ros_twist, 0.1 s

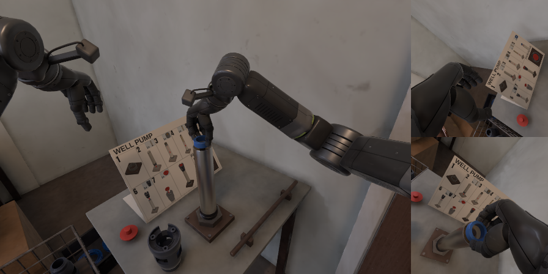R 558 -119 350, 1 0 -100, 98 17 1, 39, tips 14 21 124, 21 75 126, 3 75 126, -13 66 122, -28 68 109. L 618 129 473, 16 -7 -98, -89 42 -17, 56, tips 15 -11 124, 22 -83 126, 4 -83 126, -12 -83 122, -28 -85 110. Base. Camera 76 119 665, 77 -40 -50, -50 -86 -7

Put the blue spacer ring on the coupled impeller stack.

right_twist: {linear: {x: -0.001, y: 0.002, z: -0.026}, angular: {x: 0.00, y: 0.00, z: 0.00}}
right_gripper: {position: 0.024}
right_thumb: {thumb_x: 0.000, thumb_y: 0.000, thumb_z: 0.000}
right_index: {index_x: 0.000, index_y: 0.000, index_z: 0.000}
right_middle: {middle_x: 0.000, middle_y: 0.000, middle_z: 0.000}
right_ring: {ring_x: 0.000, ring_y: 0.000, ring_z: 0.000}
right_little: {little_x: 0.000, little_y: 0.000, little_z: 0.000}
left_twist: {linear: {x: 0.000, y: 0.000, z: 0.000}, angular: {x: 0.00, y: 0.00, z: 0.00}}
left_gripper: {position: 0.056}
left_thumb: {thumb_x: 0.000, thumb_y: 0.000, thumb_z: 0.000}
left_index: {index_x: 0.000, index_y: 0.000, index_z: 0.000}
left_middle: {middle_x: 0.000, middle_y: 0.000, middle_z: 0.000}
left_ring: {ring_x: 0.000, ring_y: 0.000, ring_z: 0.000}
left_little: {little_x: 0.000, little_y: 0.000, little_z: 0.000}
cmd_vel: {linear: {x: 0.000, y: 0.000}, angular: {z: 0.00}}
